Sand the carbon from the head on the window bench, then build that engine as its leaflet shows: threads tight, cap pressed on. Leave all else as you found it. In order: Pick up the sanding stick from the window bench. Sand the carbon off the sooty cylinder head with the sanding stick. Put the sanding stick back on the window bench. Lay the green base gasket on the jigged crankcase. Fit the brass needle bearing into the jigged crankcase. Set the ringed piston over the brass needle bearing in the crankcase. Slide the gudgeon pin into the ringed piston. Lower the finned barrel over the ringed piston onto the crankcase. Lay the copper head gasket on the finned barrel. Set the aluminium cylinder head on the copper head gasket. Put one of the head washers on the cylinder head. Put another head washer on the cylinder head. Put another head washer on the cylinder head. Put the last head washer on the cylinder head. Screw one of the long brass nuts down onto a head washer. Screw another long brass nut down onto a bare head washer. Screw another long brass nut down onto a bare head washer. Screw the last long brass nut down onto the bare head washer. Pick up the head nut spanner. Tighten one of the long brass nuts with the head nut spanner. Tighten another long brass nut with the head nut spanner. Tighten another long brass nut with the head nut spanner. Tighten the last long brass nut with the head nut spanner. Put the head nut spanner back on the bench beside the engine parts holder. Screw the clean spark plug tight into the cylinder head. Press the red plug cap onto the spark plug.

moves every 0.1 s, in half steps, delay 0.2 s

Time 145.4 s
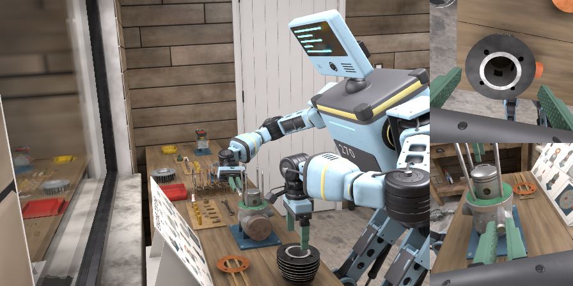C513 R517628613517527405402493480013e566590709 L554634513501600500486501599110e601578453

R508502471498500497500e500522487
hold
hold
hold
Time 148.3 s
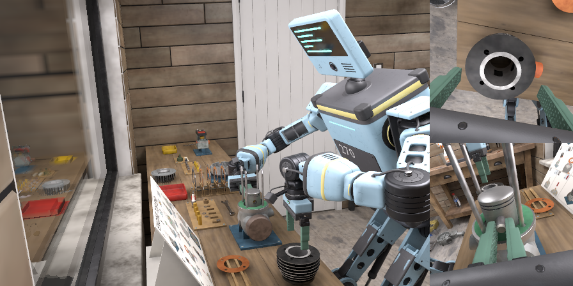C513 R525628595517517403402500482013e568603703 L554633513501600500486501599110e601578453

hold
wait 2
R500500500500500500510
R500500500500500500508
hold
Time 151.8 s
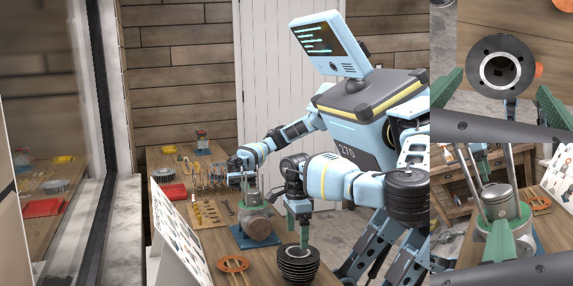C513 R524626602517517403402500482000e570602706 L554633513501600500486501599103e601578453

R500500500 L500500500
L500500500500500500497
hold
L500500500500500500497
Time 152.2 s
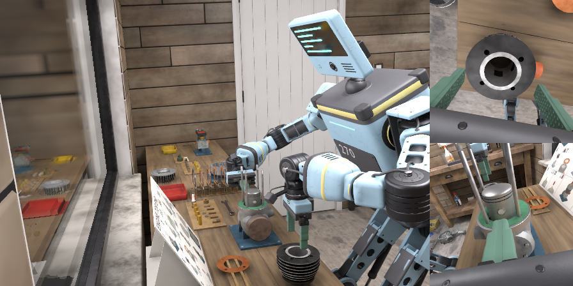C513 R524626603517517403402500482000e571601707 L554633513501600500486501599097e601578453

hold
L500500500500500500497
hold
L500500500500500500497
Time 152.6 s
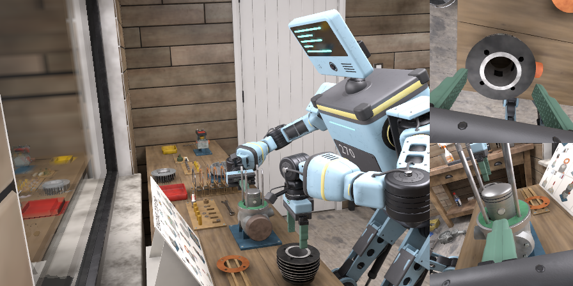C513 R524626603517517403402500482000e571601707 L554633513501600500486501599091e601578453

hold
L500500500500500500497
hold
L500500500500500500497
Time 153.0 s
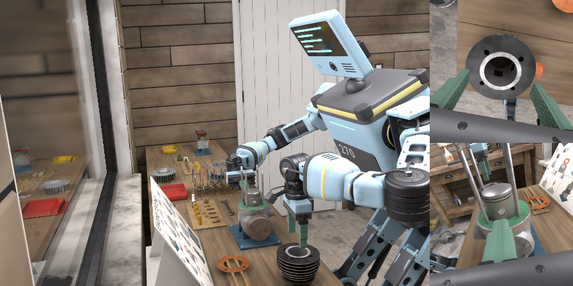C513 R524626603517517403402500482000e571601707 L554633513501600500486501599085e601578453

hold
L500500500500500500497
hold
L500500500500500500497
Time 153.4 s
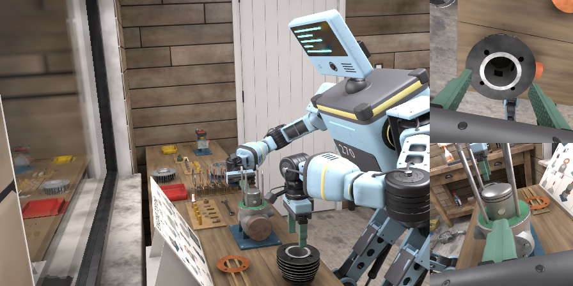C513 R524626603517517403402500482000e571601707 L554633513501600500486501599079e601578453

hold
L500500500500500500497
hold
L500500500500500500497
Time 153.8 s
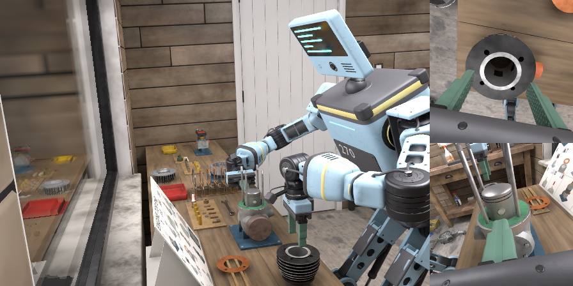C513 R524626603517517403402500482000e571601707 L554633513501600500486501599073e601578453

hold
L500500500500500500497
hold
L500500500500500500497
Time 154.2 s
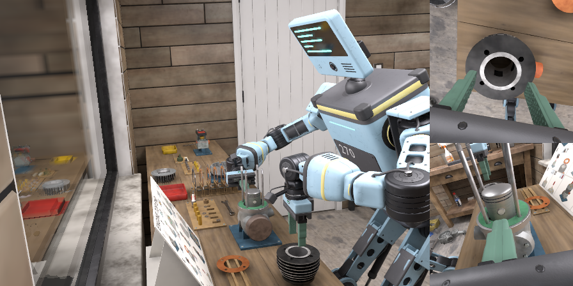C513 R524626603517517403402500482000e571601707 L554633513501600500486501599067e601578453

hold
L500500500500500500497
hold
L500500500500500500497
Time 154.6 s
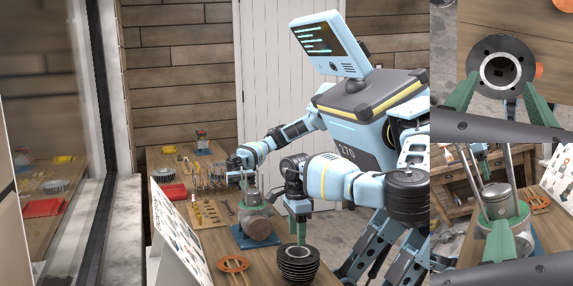C513 R524626603517517403402500482000e571601707 L554633513501600500486501599061e601578453

L502512499500498500460
L502536499501496502500
L503548498501496502500
L502546499
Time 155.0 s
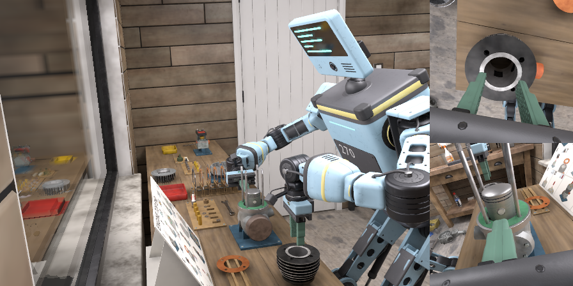C513 R524626603517517403402500482000e571601707 L554635513501600500485500599037e602579453

L500540500
L500536500
L500526500
L500512500
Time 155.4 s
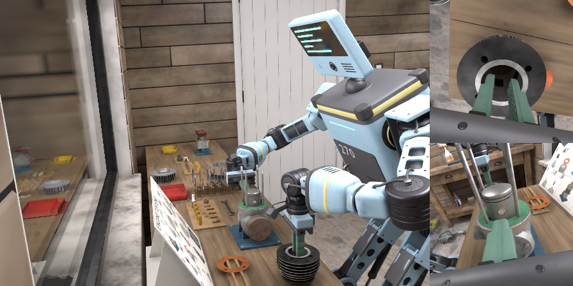C513 R524626603517517403402500482000e571601707 L554645512501600500484500599021e603583454

hold
hold
R524498515 L500498500500498500539
R550496530
